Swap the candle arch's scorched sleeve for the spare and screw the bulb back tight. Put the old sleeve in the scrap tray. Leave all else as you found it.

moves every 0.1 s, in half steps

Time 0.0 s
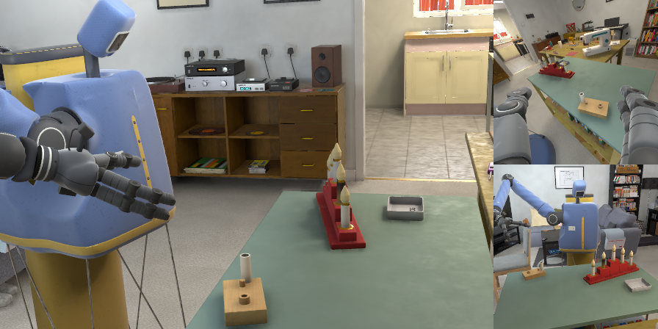C516 R450583527579536549542525413152t500408677i515590678m485590678e301492545

R499498503
Re489516493
Re475528490
Re465538486
Re464540484
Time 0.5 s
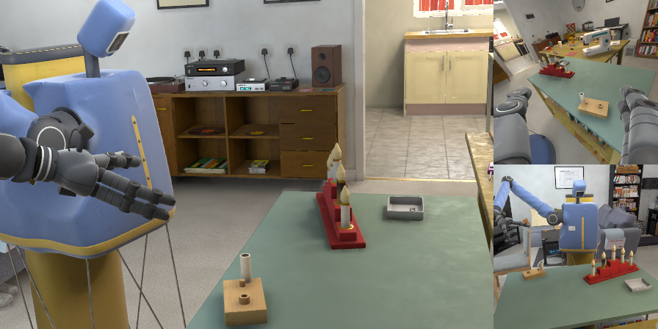C516 R450583527579536549542525413152t500408677i515590678m485590678e297496544

R499496503e465542486
Re468542487
Re469542489
Re470544486
Re471544487
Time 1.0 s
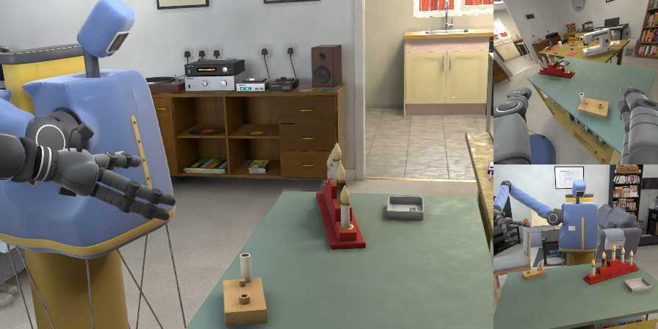C516 R450583527579536549542526413152t500408677i515590678m485590678e289506541

Re473544486
Re474544488
Re475544487
Re475544487
Re475546487
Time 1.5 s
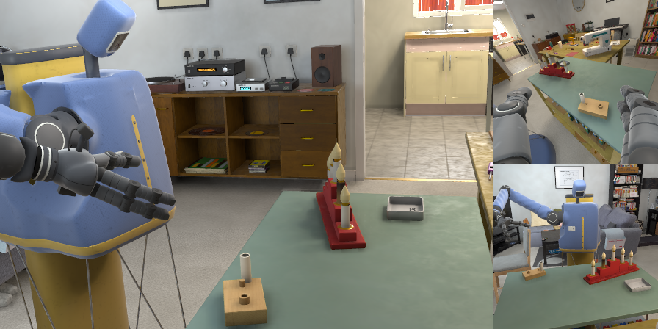C516 R450583527579536549542526413152t500408677i515590678m485590678e283517538

Re478546488
Re481544488
Re481544488
Re484544489
Re484546489
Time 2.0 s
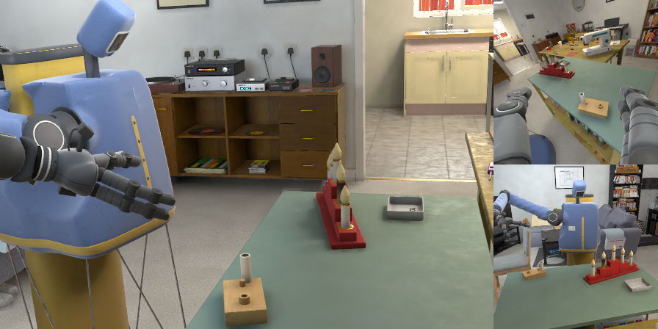C516 R450583527579536549542526413152t500408677i515590678m485590678e278528535

Re485544488
Re485544488
Re486542490
Re489544490
R499496503e488542491
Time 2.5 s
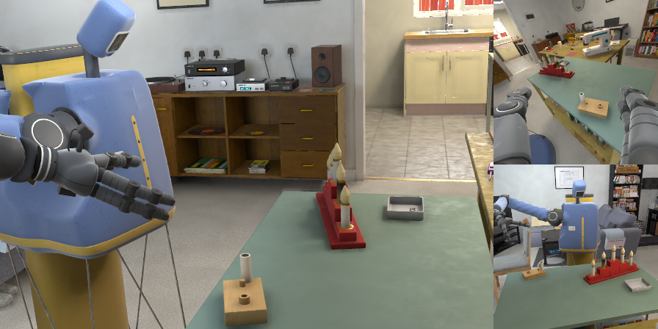C516 R450583527579536549542526413152t500408677i515590678m485590678e275539532

Re492540491
Re492538491
Re492538491
Re495536492
Re495536492
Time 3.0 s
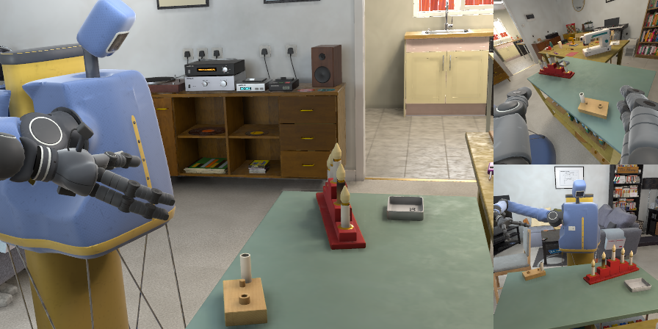C516 R450583527579536549542526413152t500408677i515590678m485590678e273550529

Re497534492
Re496532493
Re499528494
Re497526495
Re497528495
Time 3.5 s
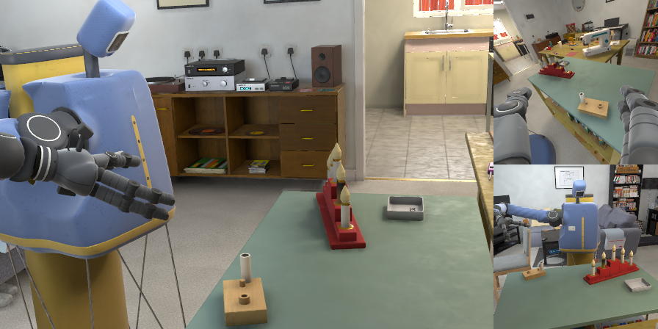C516 R450583527579536549542526413152t500408677i515590678m485590678e273558527

Re499530494
Re501526494
Re500522496
Re498520497
Re501518497
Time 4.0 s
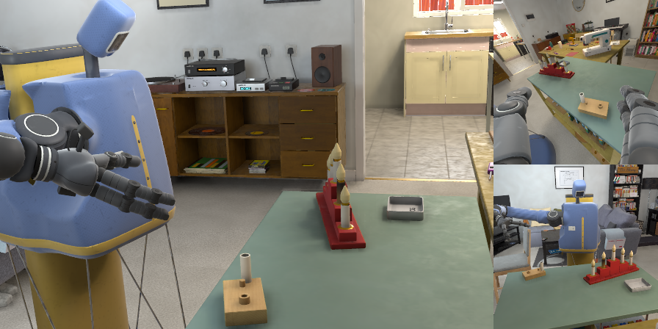C516 R450583527579536549542526413152t500408677i515590678m485590678e274565525

Re501518497
Re496518498
Re499516498
Re498520497
hold
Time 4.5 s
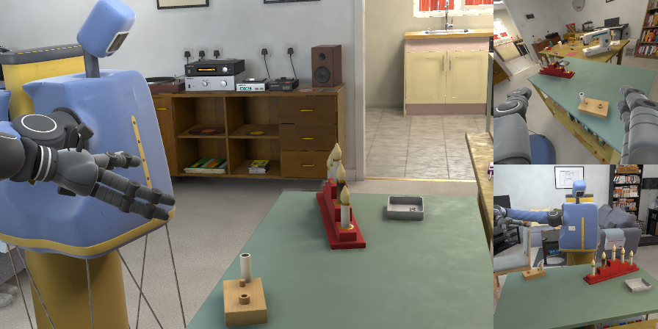C516 R450583527579536549542526413152t500408677i515590678m485590678e274571524

Re496516498
hold
R499496503e499516498
Re502514499
hold
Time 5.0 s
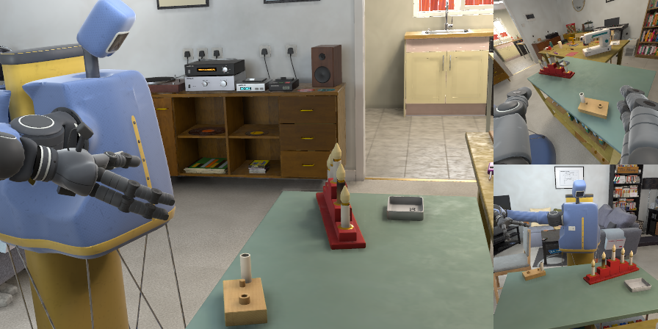C516 R450583527579536549542526413152t500408677i515590678m485590678e275575523

Re500510500
hold
Re500512500
Re500512500
Re500512500
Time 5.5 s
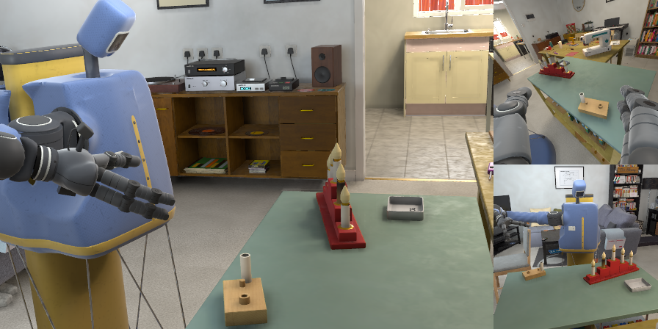C516 R450583527579536549542526413152t500408677i515590678m485590678e276578522

Re500512500
hold
Re500512500
hold
Re500512500
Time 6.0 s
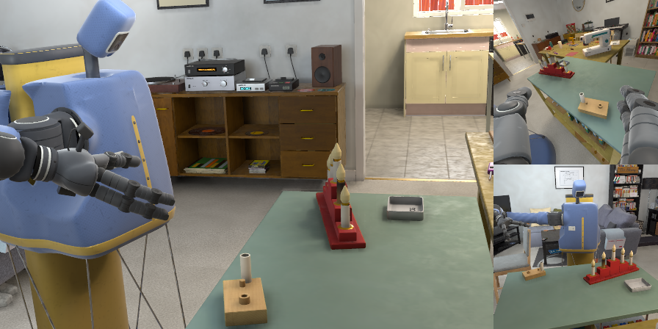C516 R450583527579536549542526413152t500408677i515590678m485590678e277580521

hold
Re499512498
hold
Re499512498
hold
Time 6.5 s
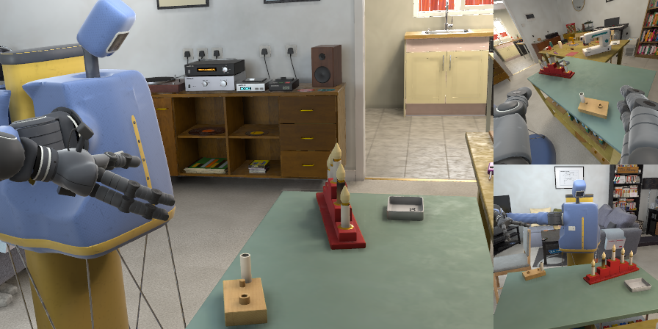C516 R450583527579536549542526413152t500408677i515590678m485590678e277583521

Re499512498
hold
Re500510500
R499498503
Re500512500
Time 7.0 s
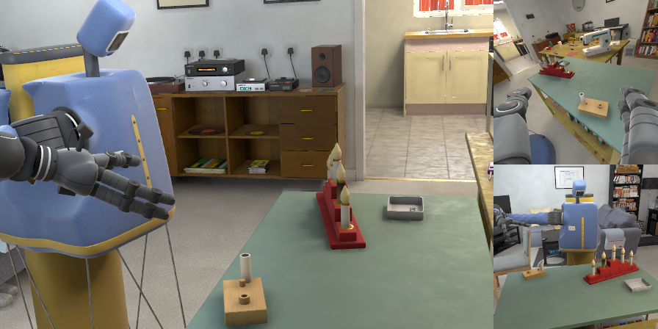C516 R450583527579536549542526413152t500408677i515590678m485590678e278585520

hold
Re501514497
hold
hold
Re500512500
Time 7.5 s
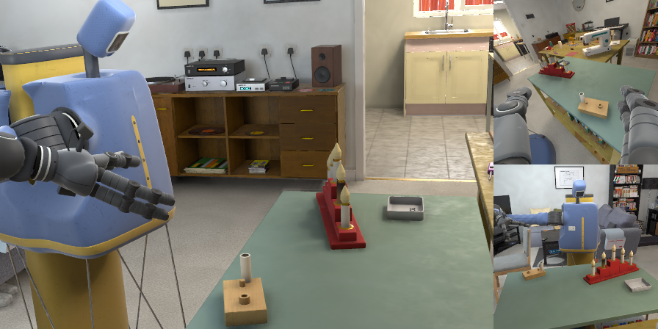C516 R450583527579536549542526413152t500408677i515590678m485590678e279587520

hold
R504496507504502502500t500508500i500492500m500492500
R512494516511508510500t500512500i500488500m500488500
R527492532524516523500t500511500i500489500m500489500
R543488551539526537500t500509499i500490499m500490499
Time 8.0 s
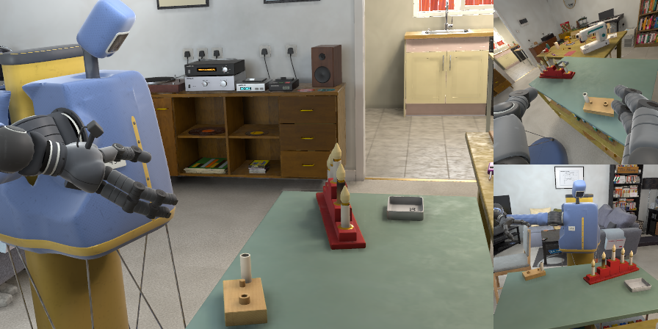C516 R454582531579539548532541414136t500420677i515578679m485578679e281587518

R555486562551532544500t500507499i500489499m500489499
R557486566553538547500t500506500i500489500m500489500
R556486564553540547500t500506500i500488500m500488500
R557484566554540544500t500507500i500487500m500487500
R558486563553542543500t500508500i500488500m500488500e565448469
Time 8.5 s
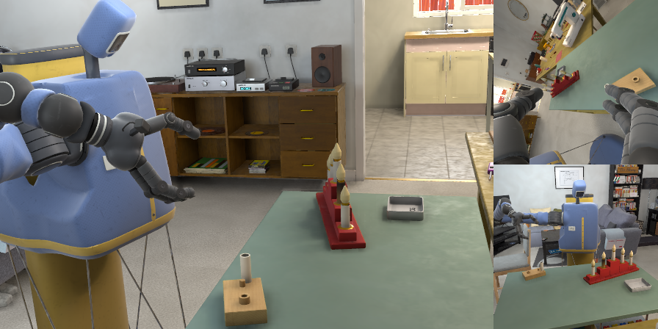C516 R469580547575550543479580443107t500431677i515560678m485560678e298576508

R556486564550544542500t500508500i500488500m500488500
R557484566550546542500t500508500i500495500m500495500
R557488566550548542500t500509500i500495500m500495500
R559486565549548540500t500510500i500497500m500497500
R557486566549550540500t500510500e591432483
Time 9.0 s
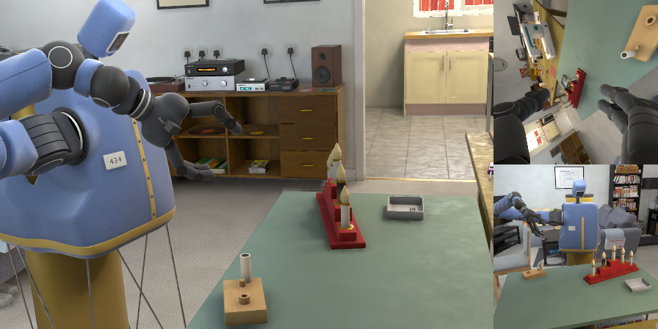C516 R485577563571560536436576499085t500444677i515551678m485551678e321559500

R557486566548552539500t500506500i500493500m500493500
R556484564547554537500i500499500m500499500
R557486566546556535500t500508499i500494499m500494499
R557486566546556535500t500501500i500502500m500502500e605434505
R557486566544558534500e605432513
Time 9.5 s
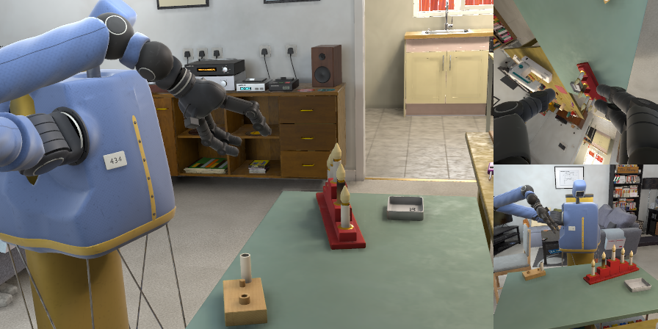C516 R500574580565570530430540560073t500451676i515547678m485547678e350540499

R558486563542560533500e605436517
R557486566542562533500e609438524
R560486566543564532500e608440529
R561486568542566530500e616452531
R561488568540568530500e621460535
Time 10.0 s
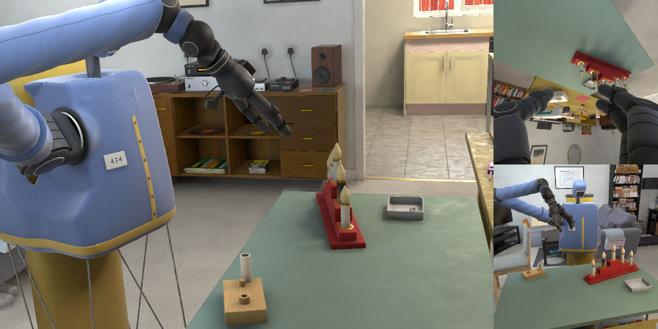C516 R515572596559578523472493596078t500449677i515549678m485549678e380522506

R562490570540570530500e620458545
R563490571539574528500e615452556
R564488573539576528500e615456563
R565488575539578525500e614460570
R568490575536582524500e613464576
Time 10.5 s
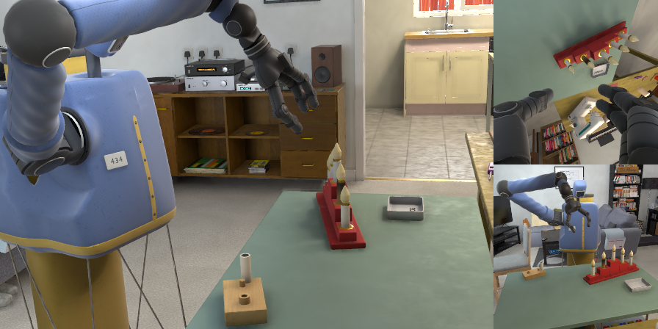C516 R533570614550585514543461582078t500449677i515549678m485549678e412510523

R569494577535586523500e616470583
R570496579535588523500e615476591
R570500579533588519500e599466598
R565504575529586517500e566436614
R557510566526578515500e551442608
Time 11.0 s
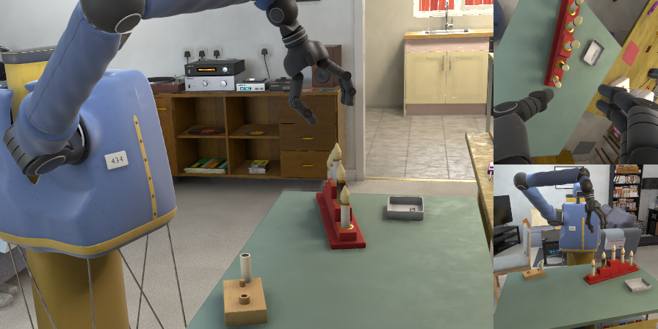C516 R551571633540592505591460513078t500449677i515549678m485549678e439498549

R544512552518564510500e540462583
R533518534513548506500e530478559
R519518519509532504500e517490532
R505512508506518501500
hold
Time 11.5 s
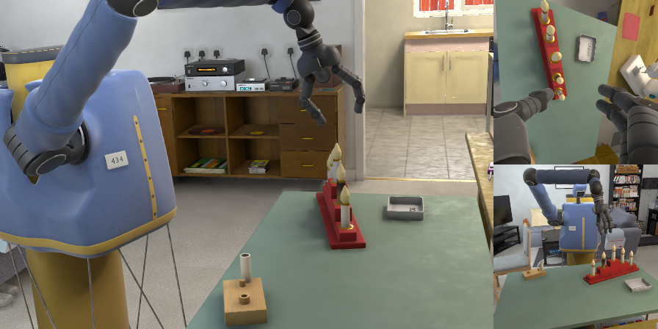C516 R556575639536593501591465479078t500449677i515549678m485549678e446492564

R499500503
hold
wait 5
R499496506
hold
hold
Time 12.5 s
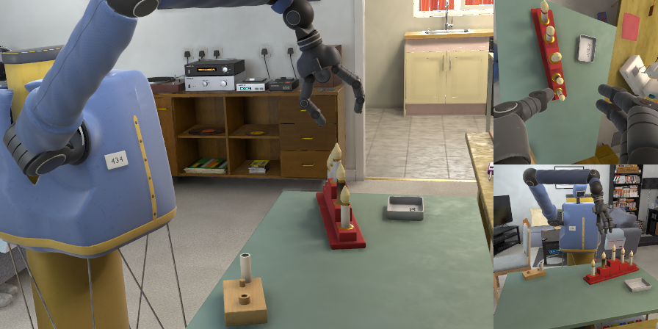C516 R556575640536593501591465479078t500449677i515549678m485549678e446492564

hold
R498508504500502500500t500507500i500493500m500493500
R498522504502504499500t500512500i500488500m500488500
R498544504503508501500t500512500i500488500m500488500
R499562503504510502500t500512500i500488500m500488500
R500566504503510512500t500507499i500495499m500495499e534532502
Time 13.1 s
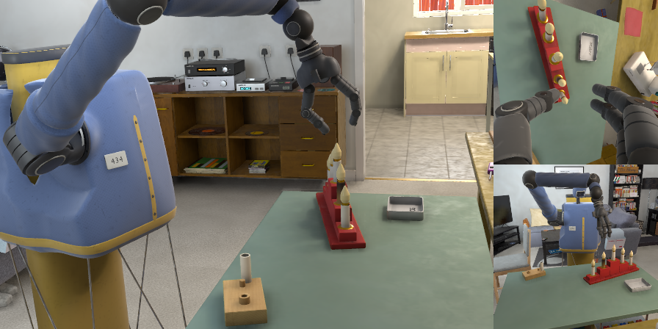C516 R556584640535593501590466474053t500461677i515537678m485537678e449497562

R502556503502510522500t500503500i500497500m500497500e541524524
R503542505501508528500t500506498i500495499m500495499e545516542
R503534505498506532500t500515496i500488498m500488498e540500557
R503524505500504531500t500503500i500498500m500498500e530482571
R502520503498504527500t500496502i500502501m500502501e525476574
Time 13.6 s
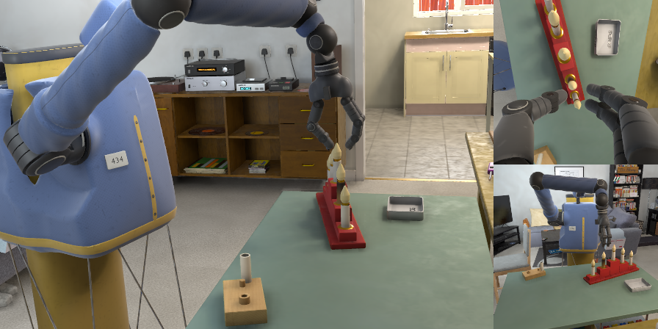C516 R557595640512599501594489467030t500475674i515527677m485527677e458498574

R501518502499502522500e521484560
R501516502500502514500e519492545
R501516502500502507500e513502525
R499512503e510508508
R498506501
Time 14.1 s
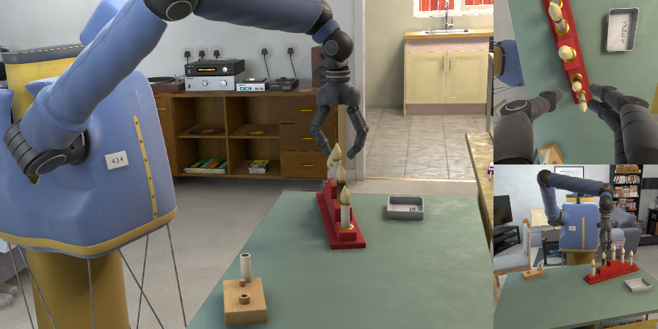C516 R557600640500600500594500466043t500467677i515532678m485532678e462496583

hold
hold
hold
hold
R499506503t500506500i500495500m500495500
R498514501
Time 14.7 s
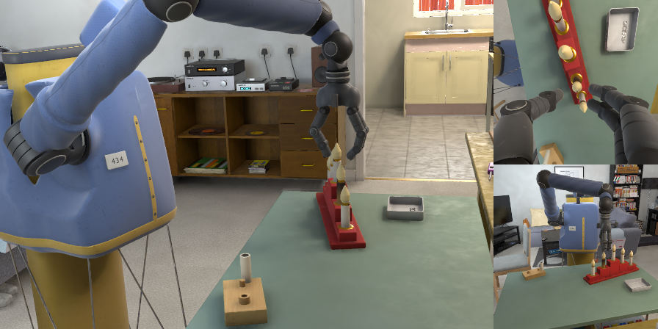C516 R557601640500600500594500466042t500467677i515531678m485531678e462496582

R500526500t500506500i500495500m500495500
R500534500t500506500i500495500m500495500
R498538501t500506500i500495500m500495500
R497536502t500506500i500495500m500495500
R498530504t500506500i500495500m500495500
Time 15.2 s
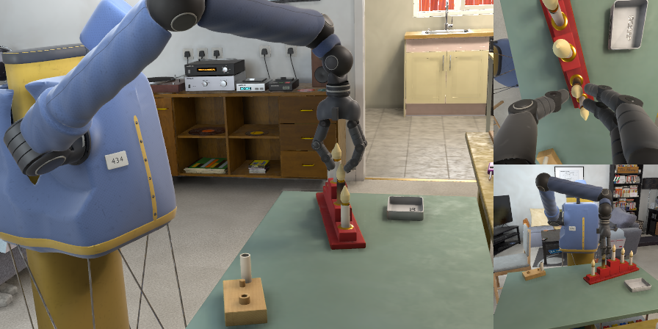C516 R556610639500600500594500466024t500477677i515523678m485523678e465502579

R499522503t500506500i500495500m500495500
R499514503t500506500i500495500m500495500e507506503
R499510503t500501500i500495500m500495500e506504506
R499504503i500495500m500495500e507506503
Rt500503499i500499500m500499500
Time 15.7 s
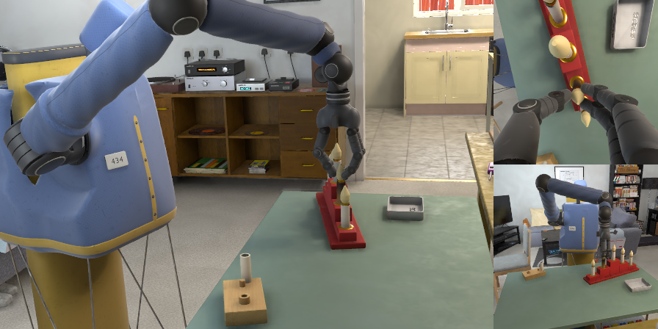C516 R556614640500600500594500466014t500481677i515518678m485517678e466503579

Rt500509496i500496498m500496498
Rt500515494i500492497m500493497
Rt500518492i500489495m500489495
Rt500517493
R501500502500492500500
R498498501500456500500i500490496
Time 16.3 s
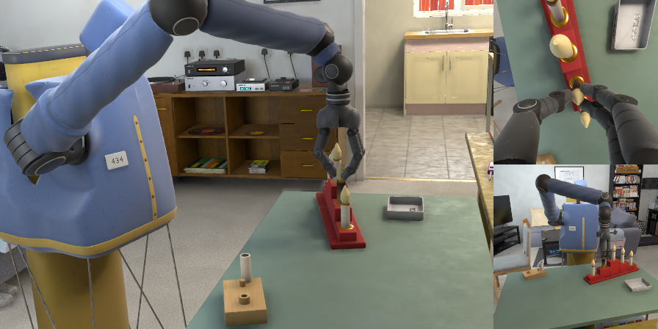C516 R556614640500600500596500471011t500483676i515516677m485516677e466503579

R498498501500418500500e492474521
R498498501498398501500
R498498501500394500500e487466532
R500498500500392500500
R501498502500392500500e486468535
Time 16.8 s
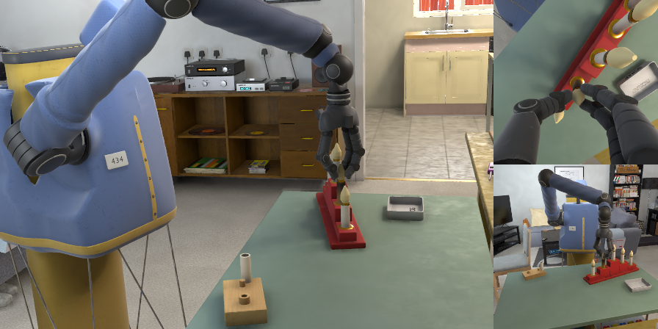C516 R556614639500600500581500559010t500484676i515517677m485517677e462495586

R501498502500392500500
R499498503500394500500e487468539
R500500504500394500500
R500498504500394500500e488470545
R500498504500394500500
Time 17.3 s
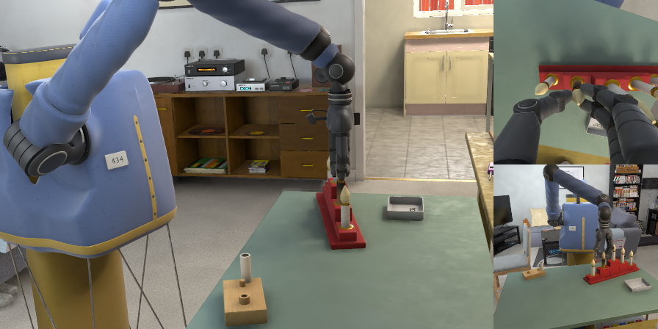C516 R557614638500600500498500600010t500484676i515517677m485517677e458486596

R499500506500394500500e487474548
R499500506500392500500
R499498506500392500500
R499500506500392500500e491480550
R499500506500394500500
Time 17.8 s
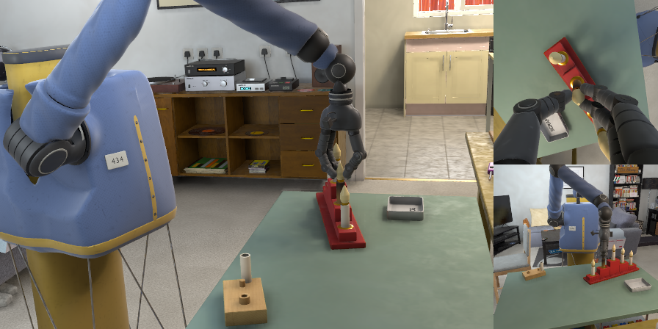C516 R558614639500600499416500554010t500484676i515517677m485516677e454479609

R497500507500402500500e493484549
R497500507502410499500
R496500505500414500500e500498519
R496500505500416500500e504504507
R498500504500414500500e505506497
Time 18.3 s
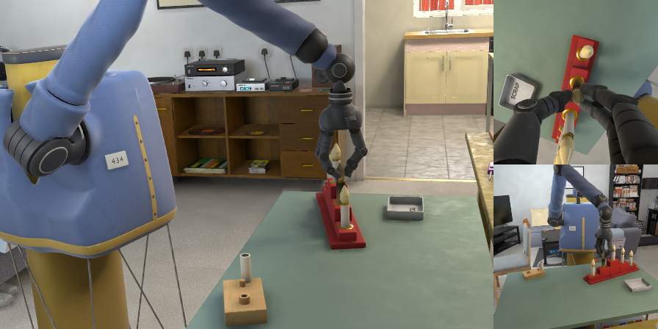C516 R558614640500600500403500476010t500484676i515517677m485516677e452476618

R495500503501414502500e506506491
R495500503501416502500e507506493
R495500503500416500500e504502500
R495500503500416500500e505504497
R494500501500420500500
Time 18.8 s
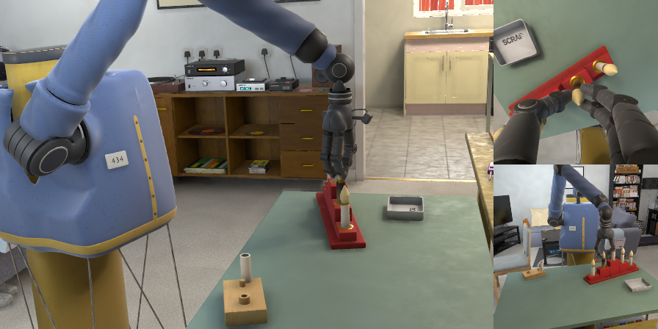C516 R558614640500600500447500415010t500484676i515517677m485516677e452475618

R496500500500448500500e503502505
hold
hold
hold
R498498501500500500500
hold
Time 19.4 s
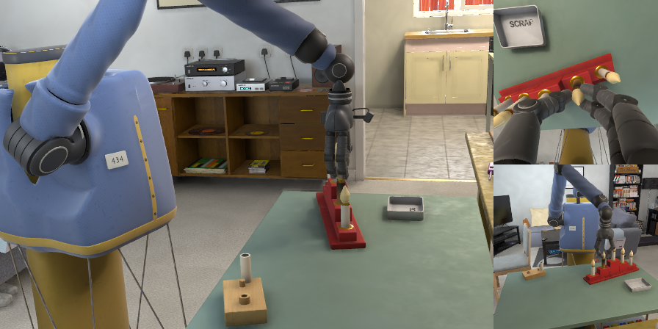C516 R558614640500600500461500408010t500484676i515517677m485516677e452475619

hold
hold
R498498501500500500500
hold
hold
hold
R498498501500500500500
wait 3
R497498499500498500500t500512495i500491497m500492497
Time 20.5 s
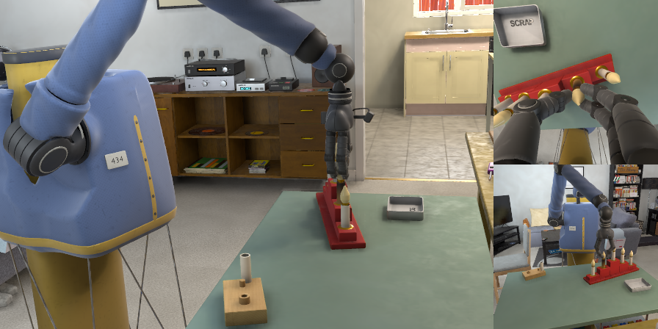C516 R558614640500600500462500408010t500484676i515517677m485517677e452475619

R496500500t500505498i500497499m500497499e506506487
R496500500500502500500t500499500i500501500m500501500e507508484
R496500500500508500500t500498500i500502500m500502500e508508486
R496500500500524500500t500497500i500504500m500504500
R498500501500544500500t500497500i500505500m500505500
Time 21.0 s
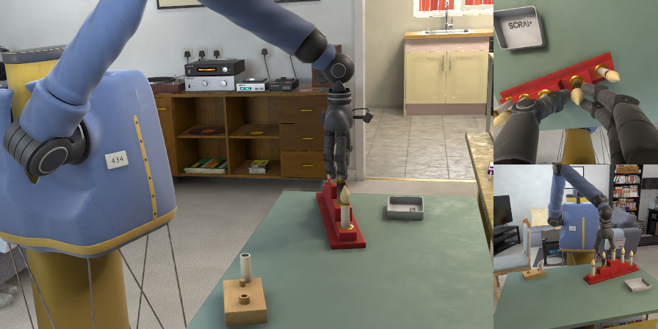C516 R557614640500600500456500410016t500480677i515519677m485518677e452476616

R500500500500572500500t500494499i500506500m500505500
R500498500498596501500t500494500i500503501m500503501
R500498500498608501500t500496500m500502501
R501498502500610500500t500499500e520530452
R500498500500610500500
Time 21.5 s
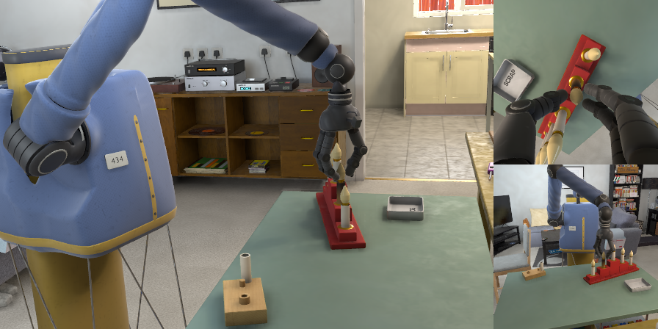C516 R558614640500600500404500473027t500474676i515524678m485523678e456481604

R498498501500610500500
R497498499498612501500
R499498498498610501500e522536460
R498498501500610500500
R497498502500610500500e520538464
